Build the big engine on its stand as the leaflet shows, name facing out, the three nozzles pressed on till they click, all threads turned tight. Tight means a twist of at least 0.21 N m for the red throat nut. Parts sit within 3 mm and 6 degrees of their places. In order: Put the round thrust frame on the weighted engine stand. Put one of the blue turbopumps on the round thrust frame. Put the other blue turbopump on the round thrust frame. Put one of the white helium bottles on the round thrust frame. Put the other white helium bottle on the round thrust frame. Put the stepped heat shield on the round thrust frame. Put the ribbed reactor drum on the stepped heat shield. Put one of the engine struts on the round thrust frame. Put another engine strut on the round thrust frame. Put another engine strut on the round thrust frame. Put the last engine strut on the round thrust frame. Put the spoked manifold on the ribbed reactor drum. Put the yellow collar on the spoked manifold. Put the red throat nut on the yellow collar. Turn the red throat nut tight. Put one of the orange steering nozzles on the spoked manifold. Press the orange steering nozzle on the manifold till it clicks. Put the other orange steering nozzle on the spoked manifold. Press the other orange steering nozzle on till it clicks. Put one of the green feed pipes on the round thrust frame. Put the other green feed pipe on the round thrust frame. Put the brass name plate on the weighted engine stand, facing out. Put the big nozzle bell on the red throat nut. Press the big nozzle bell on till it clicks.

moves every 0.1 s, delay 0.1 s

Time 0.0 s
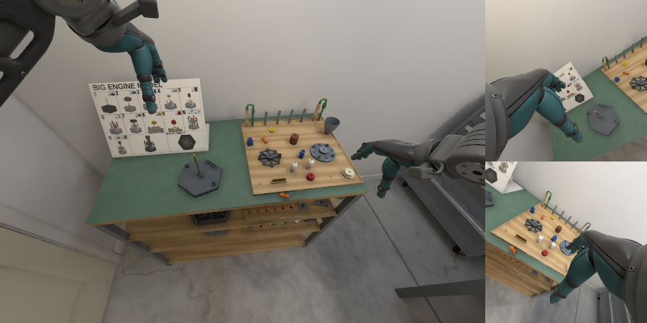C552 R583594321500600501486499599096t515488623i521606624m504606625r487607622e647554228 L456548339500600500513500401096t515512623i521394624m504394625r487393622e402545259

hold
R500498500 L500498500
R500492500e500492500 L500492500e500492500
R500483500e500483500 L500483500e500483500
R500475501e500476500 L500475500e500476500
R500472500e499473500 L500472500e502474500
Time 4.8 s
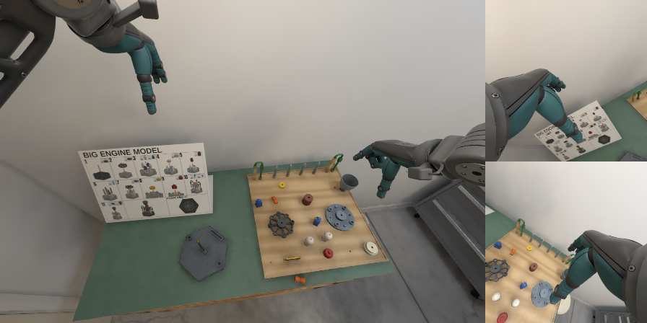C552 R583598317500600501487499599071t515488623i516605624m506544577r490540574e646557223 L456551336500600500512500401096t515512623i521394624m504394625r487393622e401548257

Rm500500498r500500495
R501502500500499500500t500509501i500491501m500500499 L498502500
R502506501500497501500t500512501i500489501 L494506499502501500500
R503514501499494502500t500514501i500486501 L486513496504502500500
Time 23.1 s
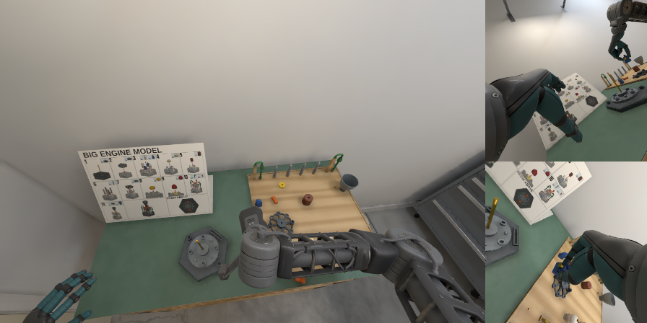C552 R508639294525596509469499595010t515528625i515561626m507545563r490544555e594616271 L403643252533564569472576442096t515512623i521394624m504394625r487393622e387579134

R448482483500479501500
R449483484500479500500
R449484484500480500500e461491512
R449486484500480501500e464481514
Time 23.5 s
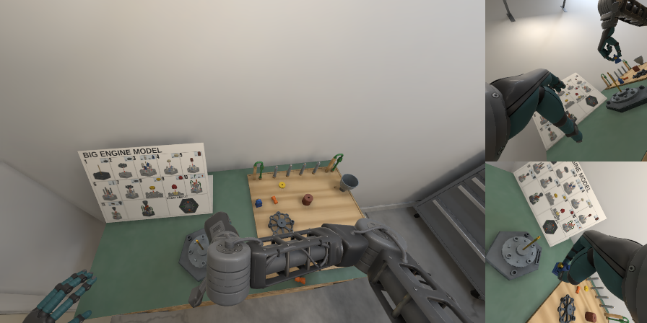C552 R487632287522596515443500582010t515528625i515561626m507545563r490544555e578614276 L403643252533564569472576442096t515512623i521394624m504394625r487393622e387580134

R450491484500480501500e468478513
R457503486500483500500e474486507
R465521488500486500500
R475538491499490501500
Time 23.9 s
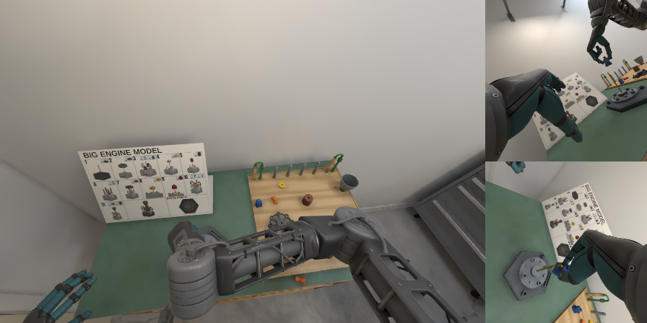C552 R469630282518596520426500567010t515528625i515561626m507545563r490544555e564608281 L403643252533564569472576442096t515512623i521394624m504394625r487393622e387580134

R484549495499493501500
R491552497500496501500
R496550499
R499541499
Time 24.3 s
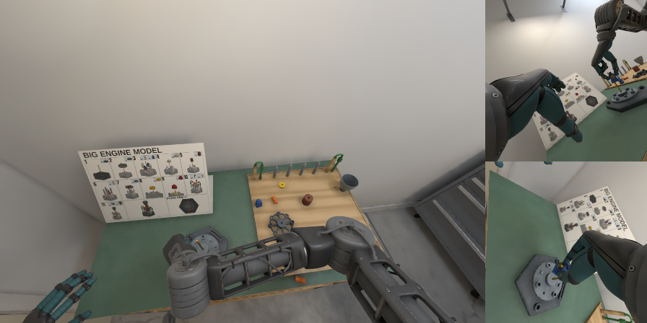C552 R461650279515597521419500558010t515528625i515561626m507545563r490544555e562614277 L403643252533565569472576442096t515512623i521394624m504394625r487393622e387580134

R500529500500500500500
R500516500
R500507501
hold
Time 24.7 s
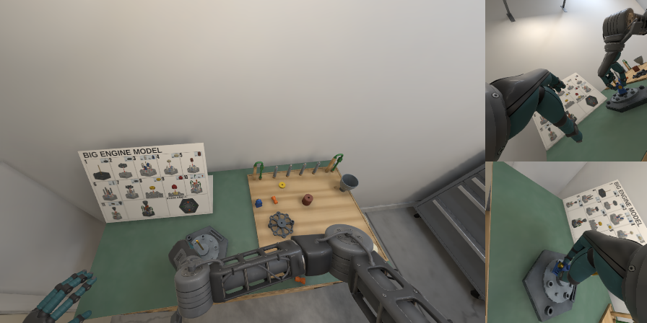C552 R461660279515596522419500558010t515528625i515561626m507545563r490544555e563618274 L403643252533565569472576442096t515512623i521394624m504394625r487393622e387579134

hold
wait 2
R499500500498500498500
R498501500497500496500
R496503501496501495500
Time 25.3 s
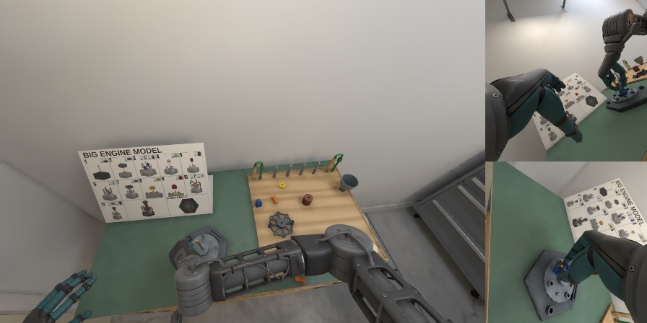C552 R461661279516597521419501558010t515528625i515561626m507545563r490544555e563619274 L403643252533564569472576442096t515512623i521394624m504394625r487393622e387580134

R497507502496501495500
R498509501497501496500
R500510500
R500508500
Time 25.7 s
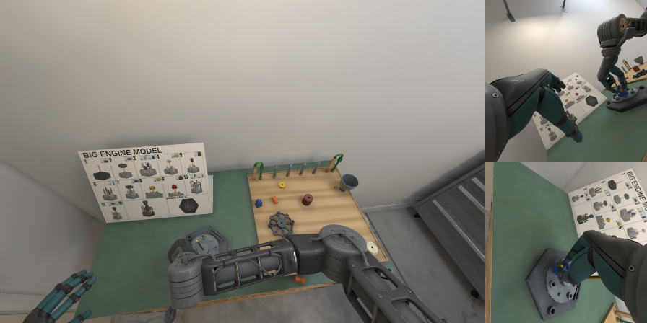C552 R460663279523596515420510559010t515528625i515561626m507545563r490544555e559618274 L403643252533564569472576442096t515512623i521394624m504394625r487393622e387580134

R500506500
R500503500
hold
hold
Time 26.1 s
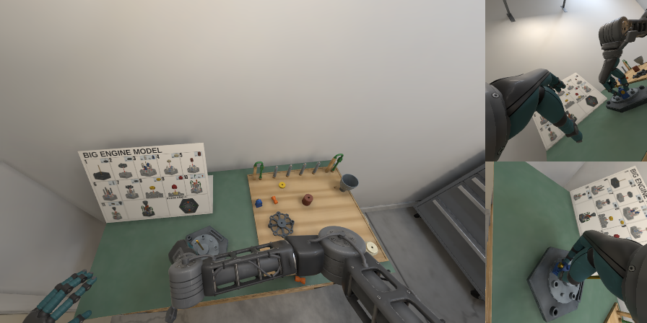C552 R460665279523596515420510559010t515528625i515561626m507545563r490544555e559619273 L403643252533564569472576442096t515512623i521394624m504394625r487393622e387580134

R500499500t501512497i502489497
R500498500t500504499i500496499
Rt500499500i500501500
Rt500497500i500503500
